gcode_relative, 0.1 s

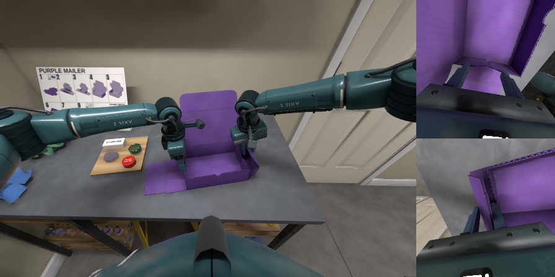R 513 -142 88, 8 -18 -98, -18 97 -19, 26. L 471 99 79, 3 -7 -100, -98 -17 -1, 70. Base. Head 1 43. Camera 109 1 518, 73 1 -68, 2 -100 0

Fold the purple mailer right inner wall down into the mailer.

T1 G91 G1 X-0.9 Y2.3 Z-2.7 A3.5 B0.5 C0.0 S40.9
T2 G91 G1 X0.0 Y0.0 Z0.0 A0.0 B0.0 C0.0 S72.2
